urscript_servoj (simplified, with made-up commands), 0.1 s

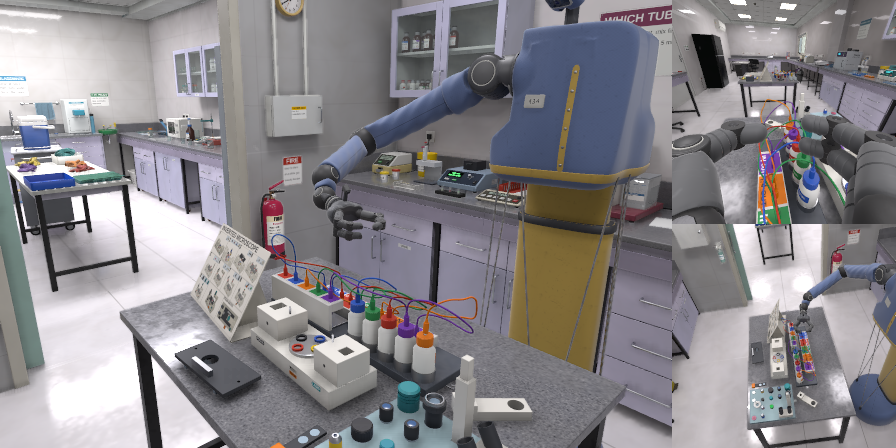R joints 11 65 -29 105 -30 36 136, 680 -287 319, 30 94 -17, 95 -31 -3, 38, tips 0 -31 158, 15 29 160, -15 29 160. Torso joints 918. Base. Camera 1669 499 690, -71 -65 -27, -68 74 -1
servoj([0.1952, 1.1299, -0.5044, 1.8323, -0.5261, 0.6364, 2.3653])
rq_move(191)
set_thumb([0.000, -0.031, 0.158])
set_index([0.015, 0.029, 0.160])
set_middle([-0.015, 0.029, 0.160])
set_torso([0.918])
set_base([0.000, 0.000, 0.0000])

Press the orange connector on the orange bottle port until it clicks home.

servoj([0.3379, 1.0996, -0.5776, 1.7997, -0.6947, 0.6283, 2.3059])
rq_move(192)
set_base([0.000, 0.000, 0.0001])
